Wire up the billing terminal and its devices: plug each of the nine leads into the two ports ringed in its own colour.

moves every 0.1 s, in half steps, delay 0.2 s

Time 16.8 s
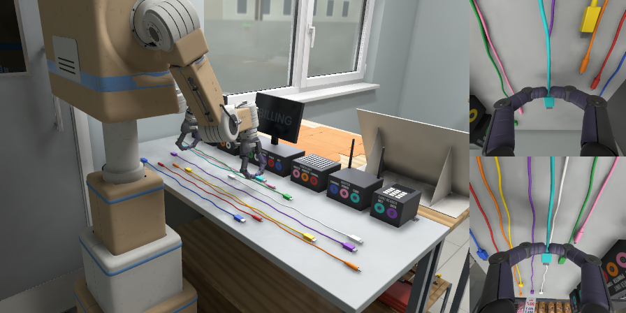C521 R519628540519597483568500574001t500489630i500508630e488566488 L449628605482597518431501427001t500511629i500492630e391573585

L490494497500494502500
R500498498t500505497
hold
hold
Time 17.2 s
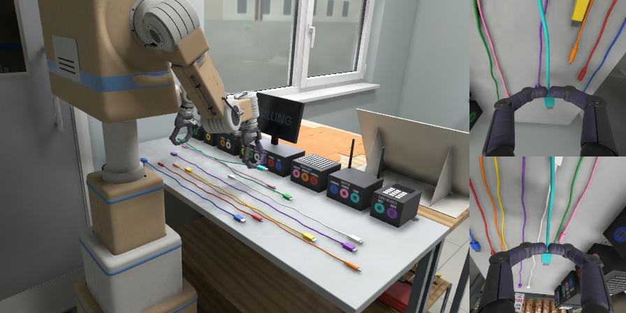C521 R519626545520597483563500578001t500490630i500508630e489564491 L444626605480597516438500422001t500510630i500493630e389573585

R498496498
B501495497
B504487492
B506478487
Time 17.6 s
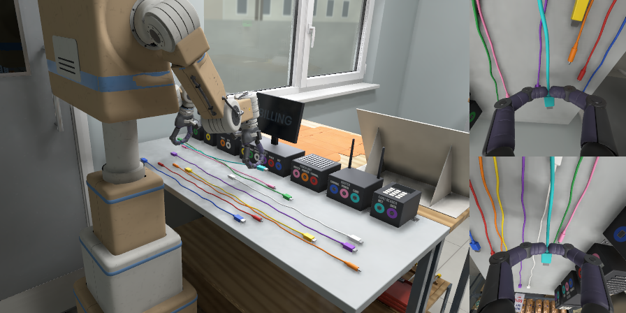C521 R520625545520597483563500578001t500490630i500508630e489564490 L445626605480597516438500422001t500510630i500493630e390573585

B508469482
B510460477
B511453472
B512448469
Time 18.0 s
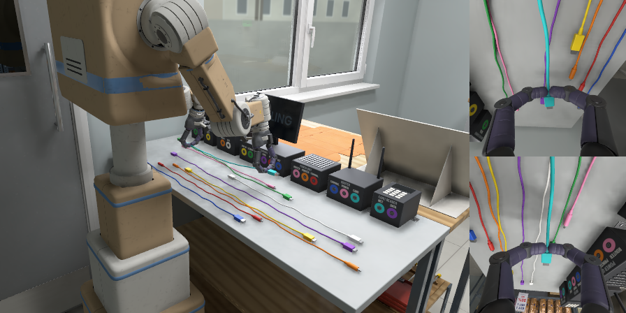C521 R533625531519597482567500574001t500490630i500508630e500564478 L461626595481597517433500425001t500510630i500493630e406573578

B514441466
B515437463
B515435462
B516433461
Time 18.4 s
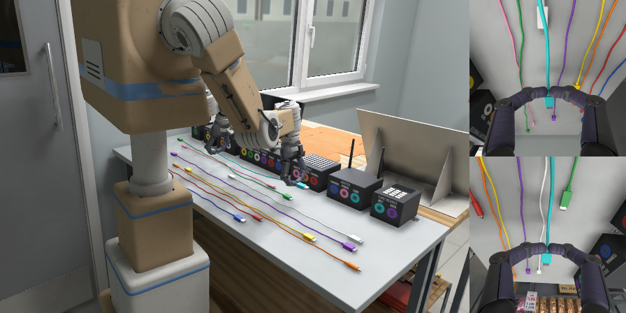C521 R555626503517597481574500567001t500490630i500508630e516564454 L490626574482597519426500433001t500510630i500493630e433573563

B516434461
B515435462
B514438464
B514442466
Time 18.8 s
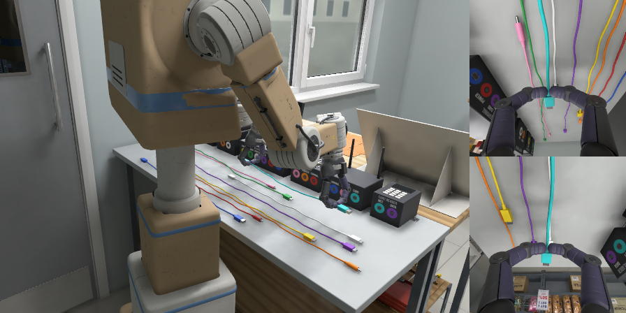C521 R577626468515597479582500558001t500490630i500508630e533565424 L521626546485597521419500442001t500510630i500493630e463573542

B512448469
B511453472
B509462477
B508470482
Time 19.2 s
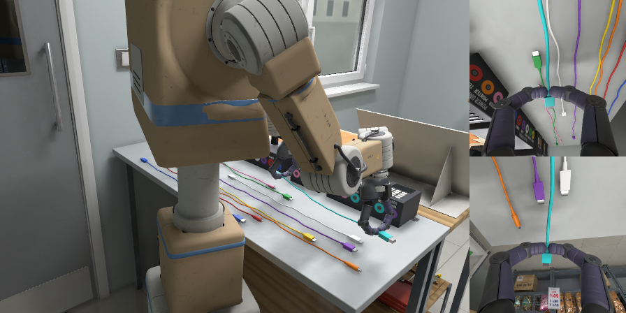C521 R593626434512597478587500549001t500490630i500508630e543565398 L546626517487597523413500451001t500510630i500493630e485573522

B506479488
B503487493
hold
hold
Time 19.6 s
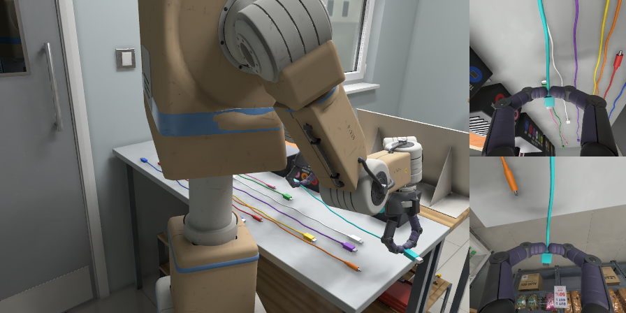C521 R597626424511597477589500546001t500490630i500508630e547564387 L553626508488597523411500454001t500510630i500493630e494573513

hold
hold
hold
hold
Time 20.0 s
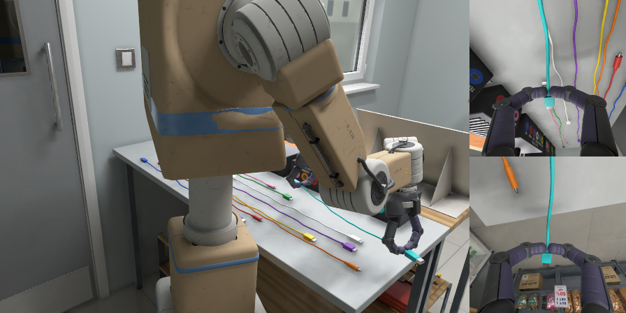C521 R597626424512597477589500546001t500490630i500508630e547564386 L552626509488597523411500453001t500510630i500493630e494573513

hold
hold
R508496503500490500500 L504496496500508500500
R519496508500478500500 L513496493500516500500
R529498513498464500500 L521496490502526500500
